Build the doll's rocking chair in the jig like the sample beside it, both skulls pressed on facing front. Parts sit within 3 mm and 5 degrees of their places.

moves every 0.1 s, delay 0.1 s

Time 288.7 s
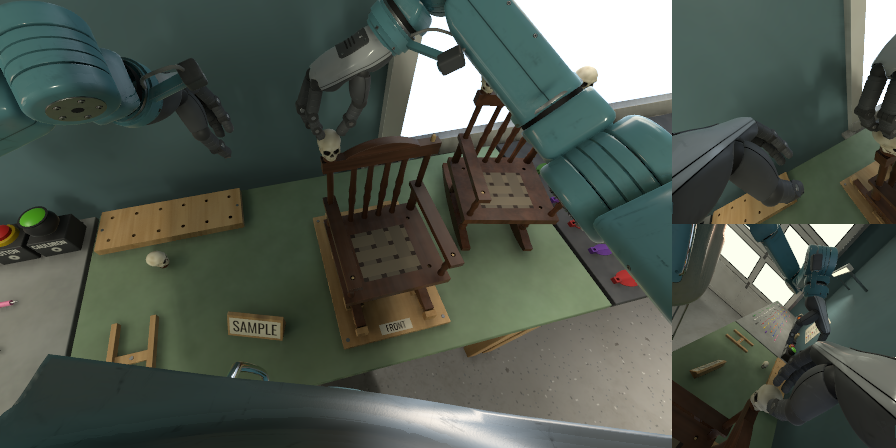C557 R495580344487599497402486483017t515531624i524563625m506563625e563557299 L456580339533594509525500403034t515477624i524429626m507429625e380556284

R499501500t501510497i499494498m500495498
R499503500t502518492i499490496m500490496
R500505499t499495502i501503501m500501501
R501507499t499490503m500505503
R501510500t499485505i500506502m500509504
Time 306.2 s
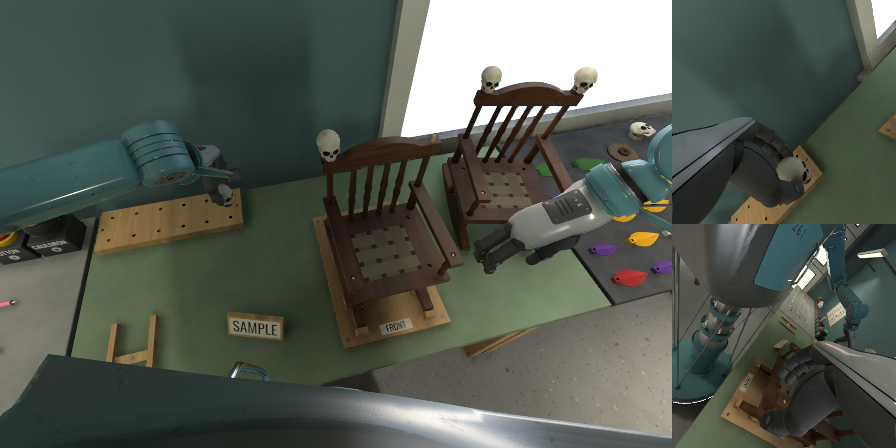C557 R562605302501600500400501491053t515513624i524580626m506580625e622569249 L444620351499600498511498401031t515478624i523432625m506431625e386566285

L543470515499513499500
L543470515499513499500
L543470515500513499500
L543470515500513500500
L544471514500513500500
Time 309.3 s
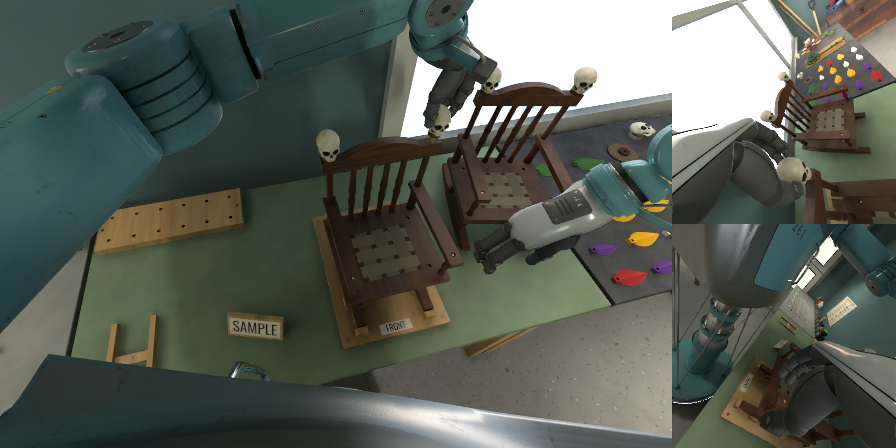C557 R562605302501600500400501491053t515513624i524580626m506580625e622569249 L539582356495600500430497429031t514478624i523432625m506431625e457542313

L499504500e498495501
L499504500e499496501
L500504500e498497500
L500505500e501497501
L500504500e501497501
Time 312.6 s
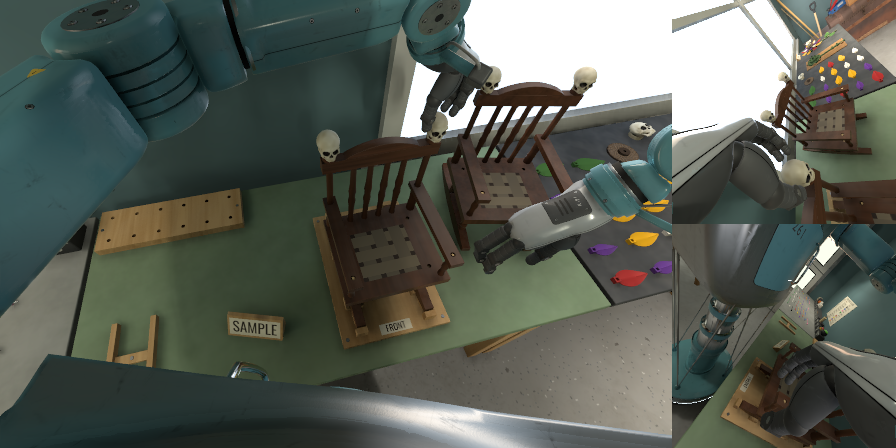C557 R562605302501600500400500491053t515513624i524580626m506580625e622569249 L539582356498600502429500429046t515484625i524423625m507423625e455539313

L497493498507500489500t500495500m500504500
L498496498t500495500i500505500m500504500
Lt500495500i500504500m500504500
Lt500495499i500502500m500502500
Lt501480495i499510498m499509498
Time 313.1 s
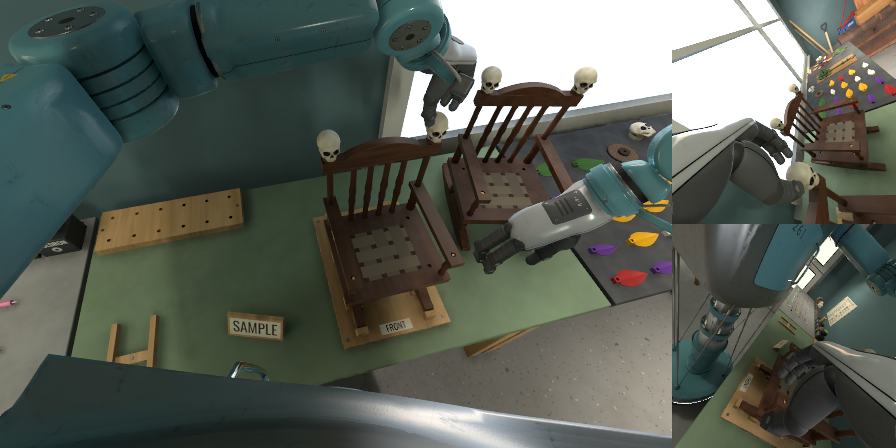C557 R562605302501600500400501491053t515513624i524580626m506580625e622569249 L539580355509599509430513430032t515476624i524430625m507429625e447541314

Lt500497500i500504500m500504500
Lt500499501i500503501m500504501
Lt499503502i501501501m500502501
Li500503501m500504501
Lt501486496i499508498m500507498
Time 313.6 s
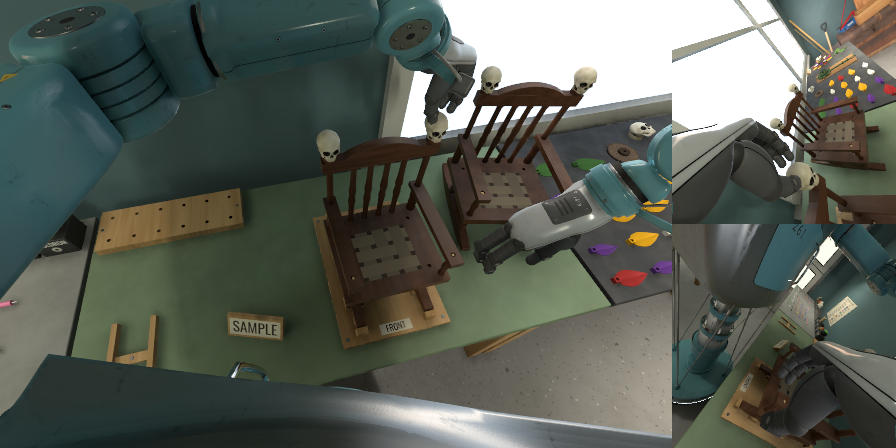C557 R562605302501600500400501491053t515513624i524580626m506580625e622569249 L539580355509599509430513430019t515470624i524436626m506435625e447541314

Lt504467486i497517494m499516493
Lt500501501i501500500m500501500
Li501495502m500496502
L500502500500500499500t499516505
L499506500t499512503
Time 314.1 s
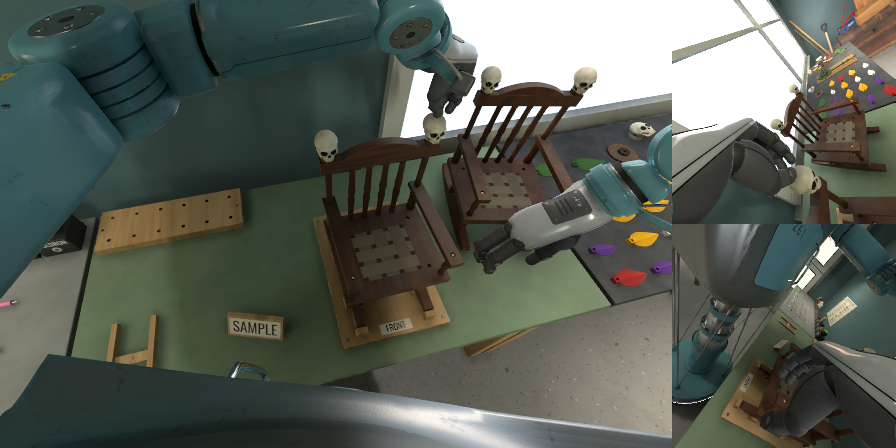C557 R562605302501600500400501491053t515513624i524580626m506580625e622569249 L539579355510599510430514430008t515462623i524439625m506439625e447541315

L499510500t500511502
L499513500t500512503
L499515500t500513503
L498518500t500514503
L498520500t500516504
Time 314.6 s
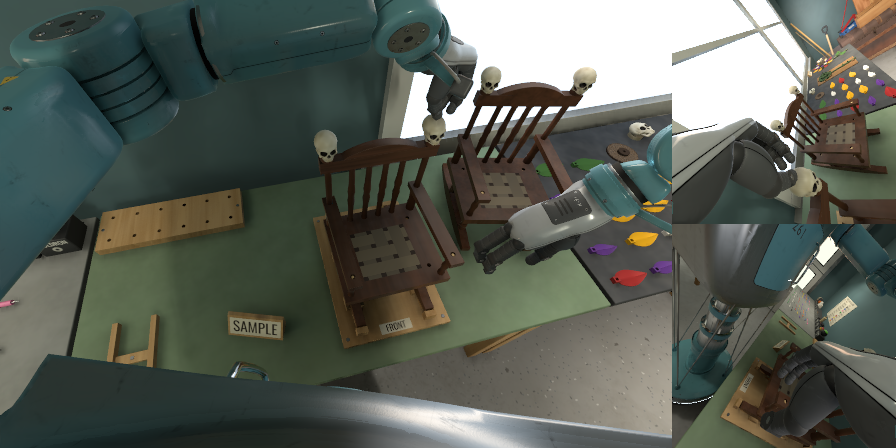C557 R562605302501600500400501491053t515513624i524580626m506580625e623569249 L539580355511599510430515430008t515461622i523438626m506438625e447542315

L497522500t500519504
L498524499t501521505e499507500
L498526499t502524506
L498526500t503528507
L498525500498500502500t504532507
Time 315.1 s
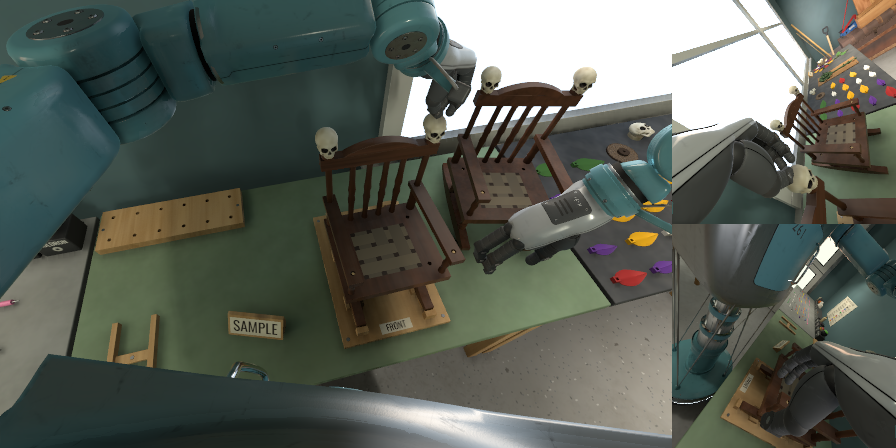C557 R562605302501600500400501491053t515513624i524580626m506580625e623570249 L539581355511599511430516430002t513455620i523438626m506438625e446542315

Lt504536507
L498525500t505539507
Lt506541506
Lt507542506
L498526500t507542505
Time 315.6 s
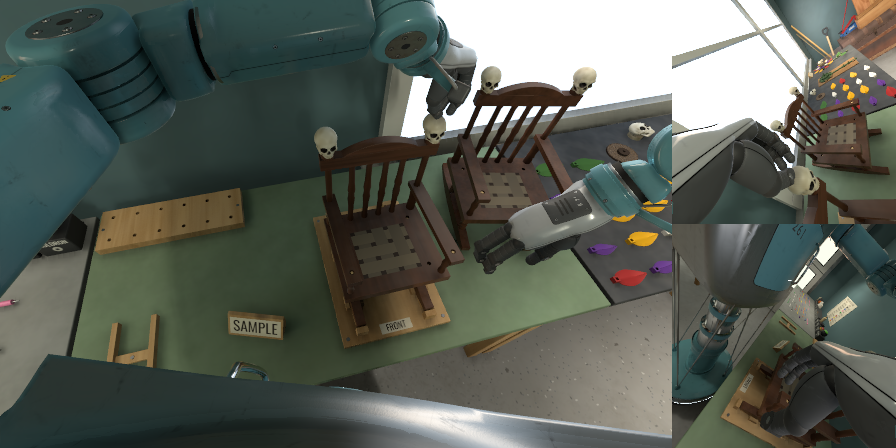C557 R562605302501600500400501491053t515513624i524580626m506580625e623570249 L539580356512599512430517430007t514461621i523438626m506438625e446541315

L498524501t507541504
L497521501t506540503
L497519502t504538502
L497516503t500539500i500495500m500495501
L500499503t495505499i500492500m500493500
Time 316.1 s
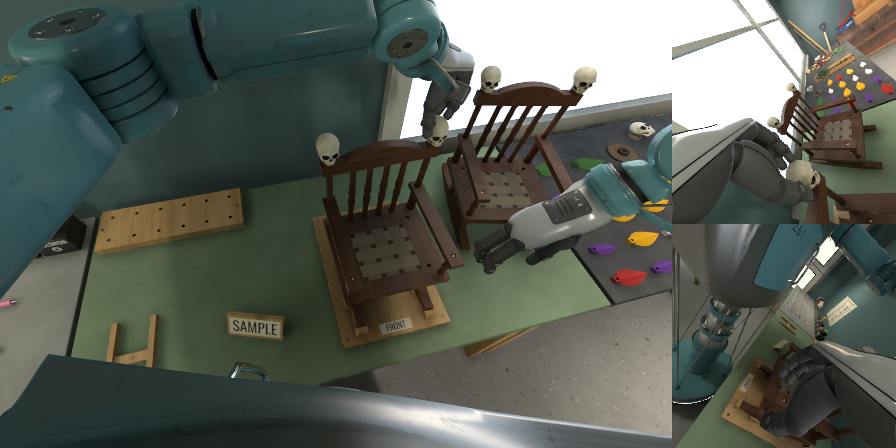C557 R562605302501600500400501491053t515513624i524580626m506580625e622569248 L539583355509599509430513430047t521499626i524437626m506437625e446542314

L500489500t494497500i500485500m500485500
L500492499t496485501i500496499m500495498
Lt497504499i500491500m500491500
Lt499500499
Lt499498498
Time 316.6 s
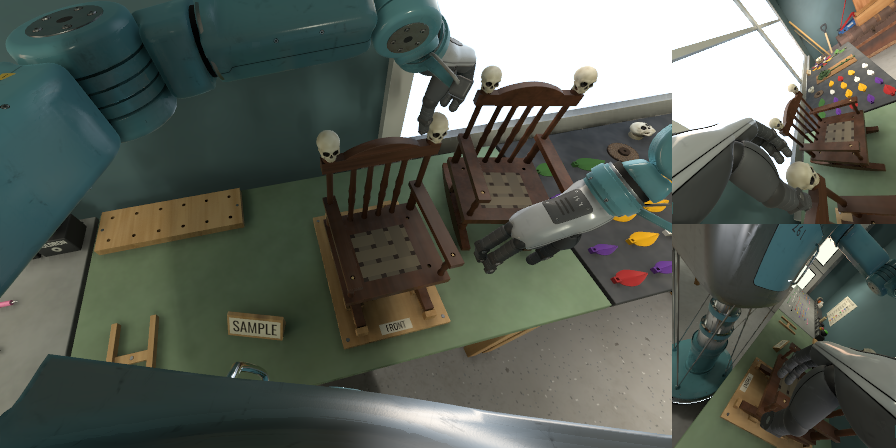C557 R562605302501600500400501491053t515513624i524580626m506580625e622569248 L539580355510599509430513430055t516495626i524425625m506425625e446541314

Lt500494499
Lt500491499m500499500
Lt500485499i500507499m500507499
L500500500t502465493i499518496m500517495
Lt500498500i500499500m500499500
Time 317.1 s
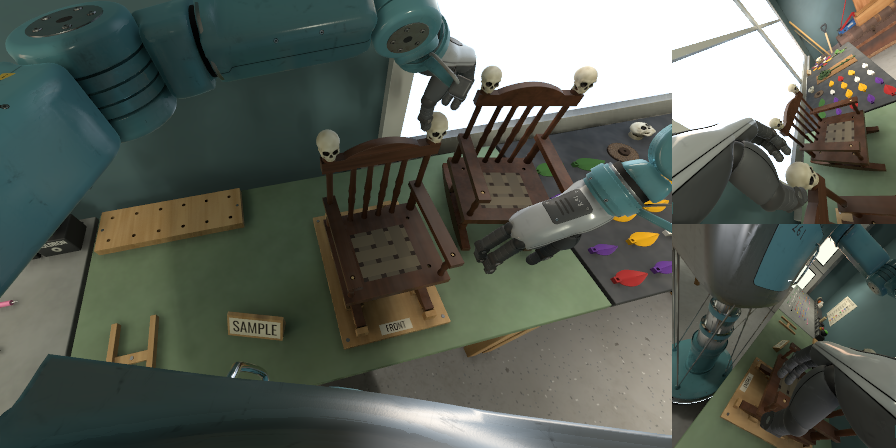C557 R562605302501600500400501491053t515513624i524580626m506580625e622569249 L539580355510599509430513430033t516477623i523429625m506429624e446541314

Lt499508501m500492501
Lt499517503
hold
hold
Li500499500
hold
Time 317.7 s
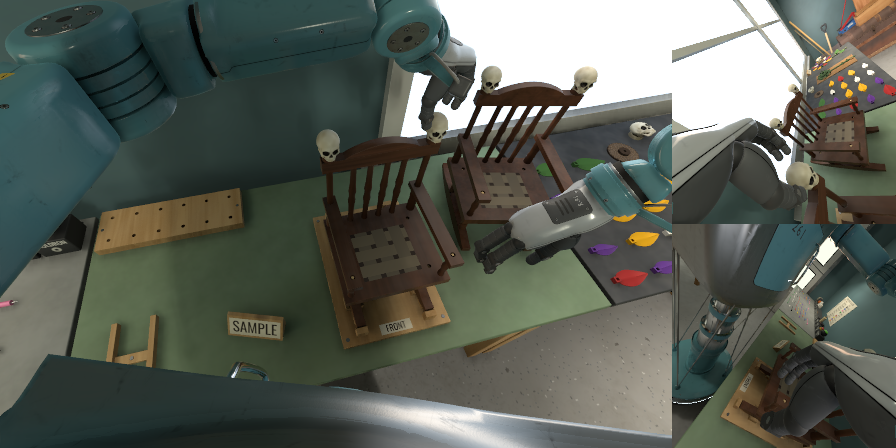C557 R562605302501600500400501491053t515513624i524580626m506580625e622569249 L539580355510599510430514430049t515485625i524421625m506421625e446541315

hold
L501503501498500502500
L501505501497500503500
hold
L500501500499500501500
hold
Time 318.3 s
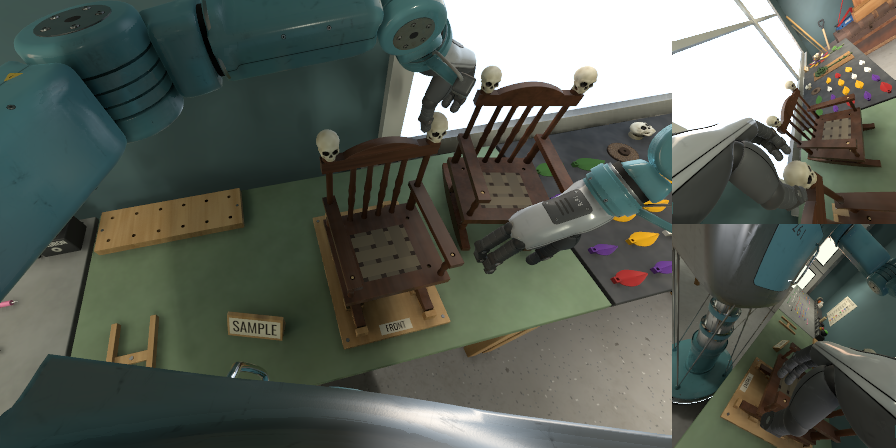C557 R562605302501600500400501491053t515513624i524580626m506580625e622569249 L539581355507600506430509429049t515485625i524421625m506421625e448541314

hold
L501504501499500502500
L501508502497500504500
L501510501496500504500
L501509501496500504500
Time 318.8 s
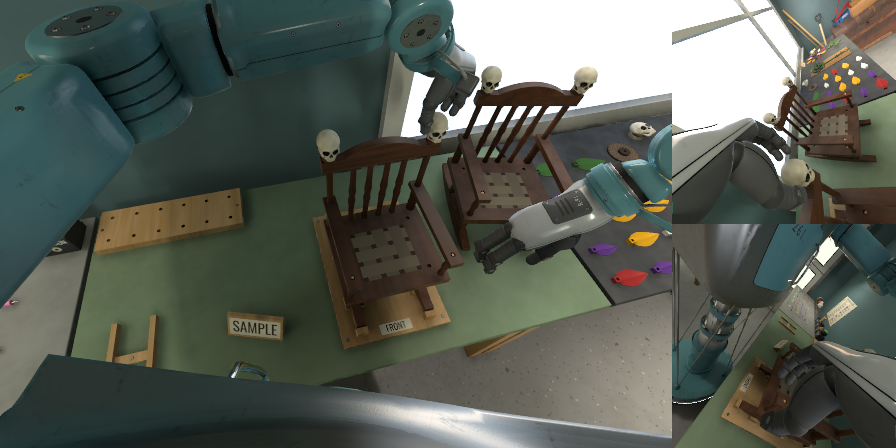C557 R562605302501600500400501491053t515513624i524580626m506580625e622569249 L539583356503600503429504429049t515485625i524421625m506421625e450541314

L501505501497500503500
hold
L500500500
Lt500496500i500503500m500502501
Lt500494500i500505500m500504501
Li500505500m500505500
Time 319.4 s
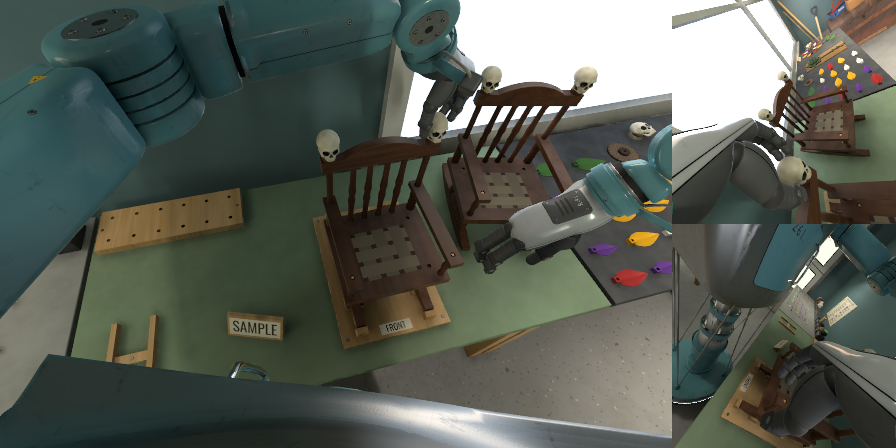C557 R562605302501600500400501491053t515513624i524580626m506580625e622569249 L539585356500600500429500429048t515485625i524422625m506421625e453541313

Lt500495500i500505500m500506500
Lt500495500i500505500m500506500
Li500505500m500505500
Lt500495500i500505500m500506500
Lt500500499i500503500m500501500
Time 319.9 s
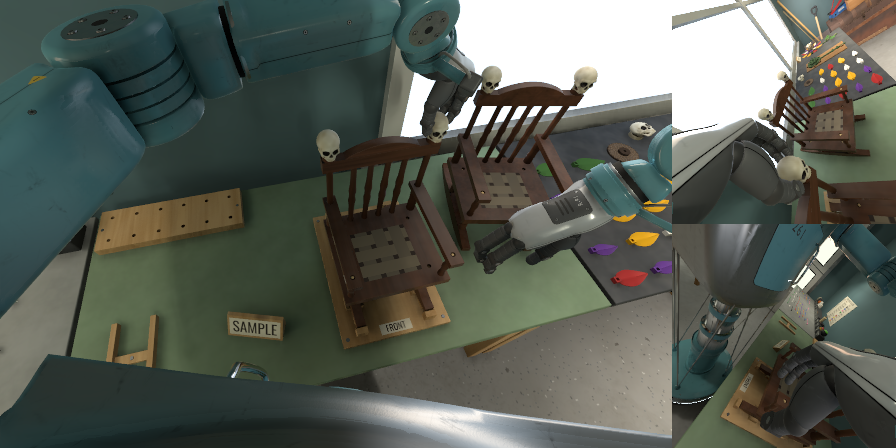C557 R562605302501600500400501491053t515513624i524580626m506580625e622569249 L539585356500600500429500429033t515478625i524430626m506429626e453541313

Lt500495499m500502499
Lt500491498i500502499m500503498
hold
L500499500i500503499
L500498500m500504499
L500497500
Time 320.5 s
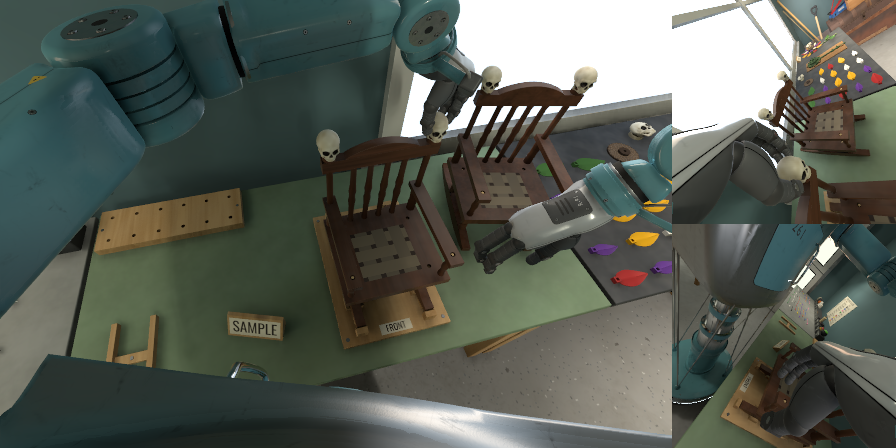C557 R562605302501600500400501491053t515513624i524580626m506580625e622569249 L539585356500600500429500429031t515477624i524431625m506430625e453541313

L500496500
hold
hold
hold
L500502500500501500500
L500504500
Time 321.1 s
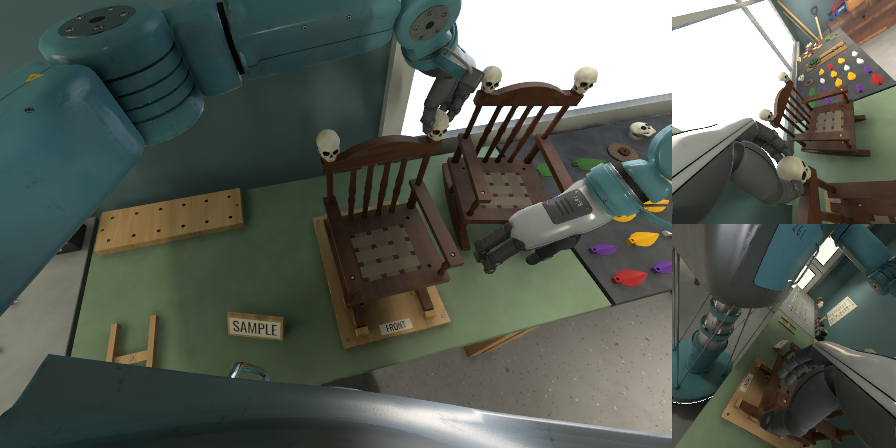C557 R562605302501600500400501491053t515513624i524580626m506580625e622569249 L539584356500600500429500429031t515477624i524431625m506430625e453540313

L500504500500501500500
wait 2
Lt501494499m500503499
Lt500498500i500501500m500501500
Lt500501500i500499500m500499500
Lt500501500i500498500
Lt500502500i500498500m500498500
Lt500502500i500497500m500497500
Lt500506500i500494500m500494500
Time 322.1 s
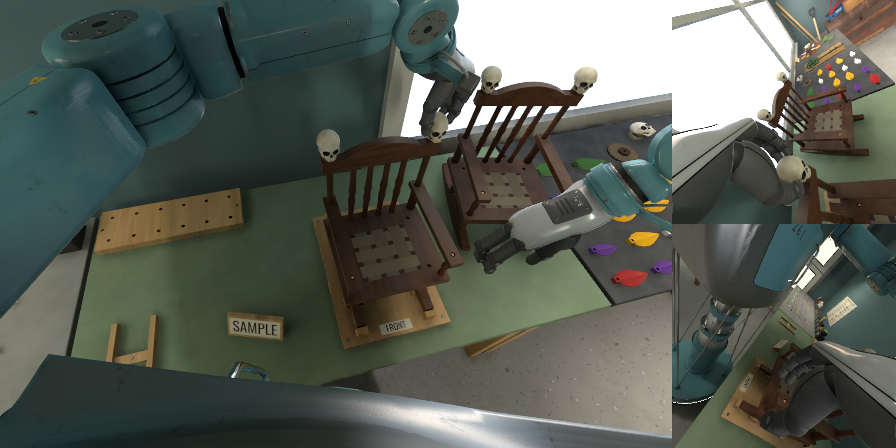C557 R562605302501600500400501491053t515513624i524580626m506580625e622569249 L539586356500600500428500430036t515479625i524428625m506427625e453541313

Lt500508500i500491500m500492500
hold
hold
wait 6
L500499500
L500498500
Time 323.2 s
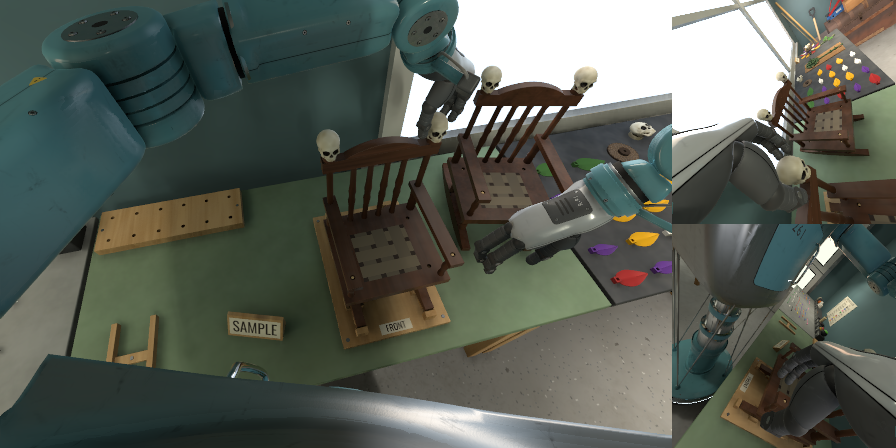C557 R562605302501600500400501491053t515513624i524580626m506580625e622569249 L539586356500600500428500430052t515487625i524420625m507420625e453541313

L500496500
L500490500
L500483500
L500476499
L499473499500499500500e500483500
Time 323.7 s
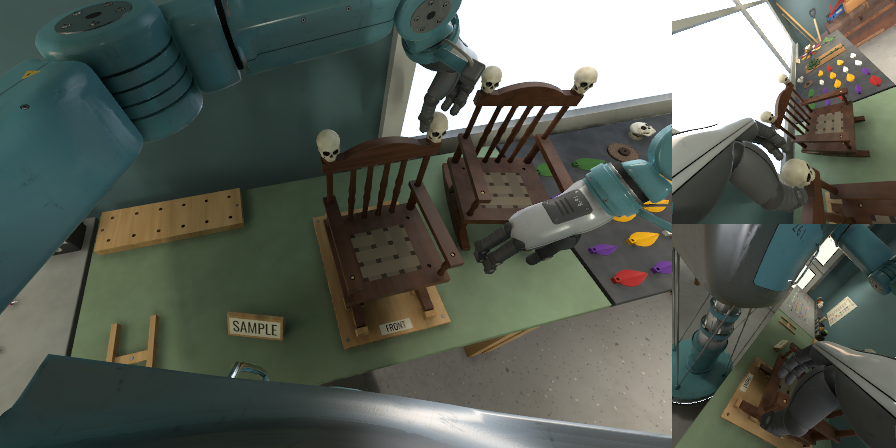C557 R562605302501600500400501491053t515513624i524580626m506580625e622569249 L539580356500600500428500430052t515487625i524420625m507420625e453538313

L493477498500497500500e494484501
L485485497500495500500t500502500i500498500m500498500
L472494495500493500500t500508500i500492500m500492500
L460501492500491500500t500511500i500489500m500489500
L451504490500489500500
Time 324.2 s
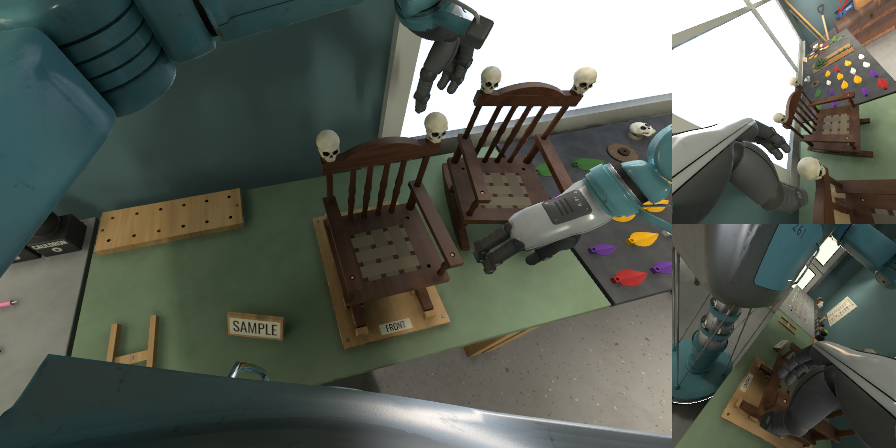C557 R562605302500600500400500491053t515513624i524580626m506580625e622569249 L532572354500600500433500425057t515489625i524417625m507417626e447533314

L447504489499488500500e452500499
L446504489499487500500e451498495
L446504489499486500500
L446505489499487501500
L446507490499487501500
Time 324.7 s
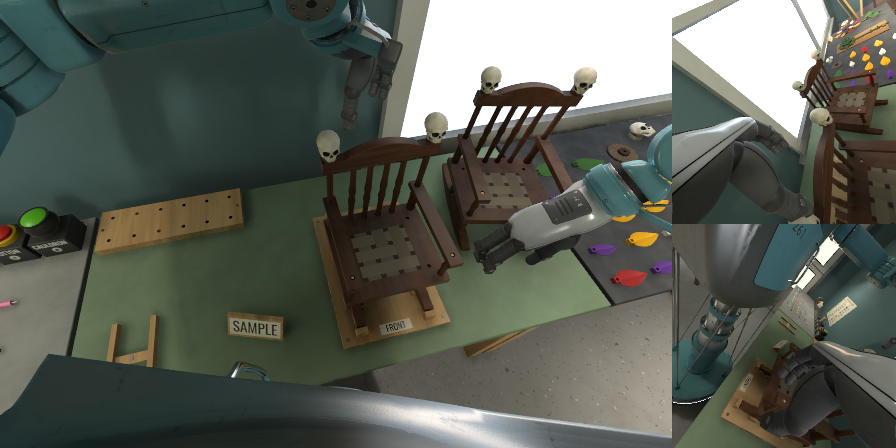C557 R562605302500600500400500491053t515513624i524580626m506580625e622570249 L502574348501600500454501411074t515498625i524408625m507408625e416535312

L446508490499487501500
L445508491500487500500
L445508491500487500500e458502477
L447508491499488501500e460500475
L453507492499490501500
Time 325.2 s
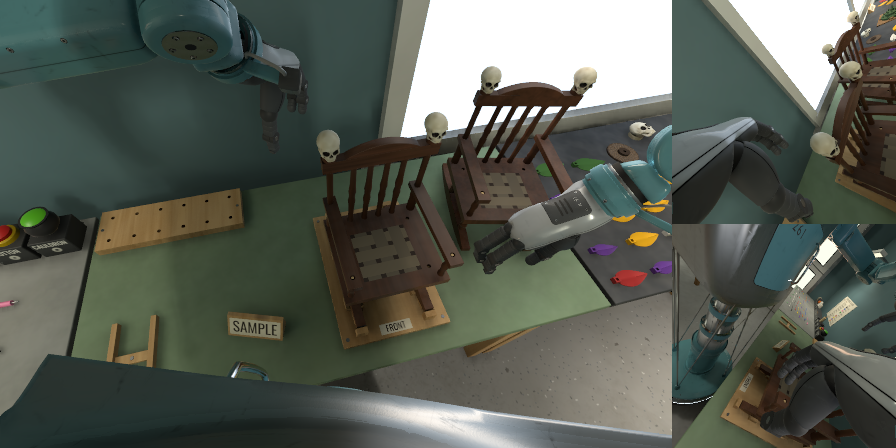C557 R562605302500600500400500491053t515513624i524580626m506580625e623569249 L473578342500600501476501403075t515498625i524408625m507408625e393536300

L461505493500492500500
L470504495500494500500
L479503496500496501500
L489502498499498501500
hold
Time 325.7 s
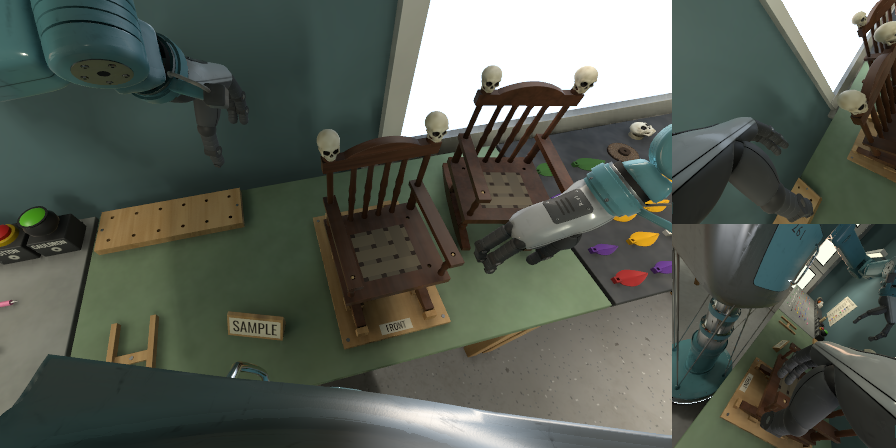C557 R562605302501600500400501491053t515513624i524580626m506580625e623569249 L456580339500600501488501401075t515498625i524408625m507408625e383537291

hold
hold
hold
hold
hold
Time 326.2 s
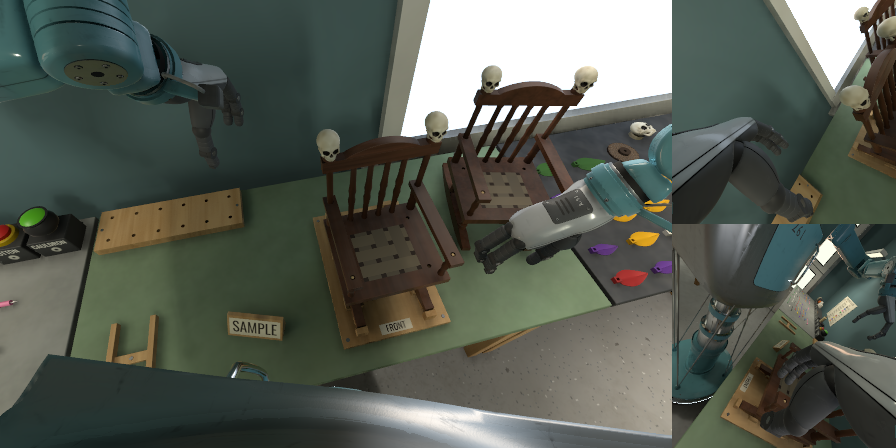C557 R562605302501600500400501491053t515513624i524580626m506580625e623569249 L456580339500600500488500401075t515498625i524408625m507408625e383537291

hold
hold
hold
hold
hold
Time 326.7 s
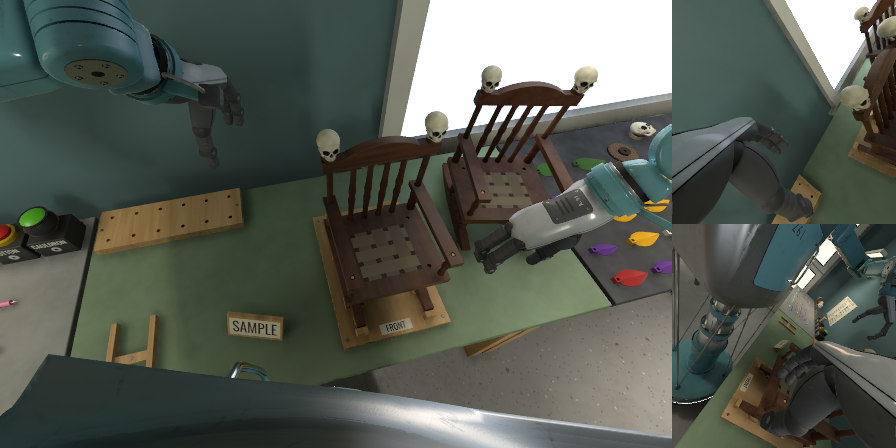C557 R562605302501600500400501491053t515513624i524580626m506580625e623569249 L456580339500600500488500401075t515498625i524408625m507408625e383537291

done
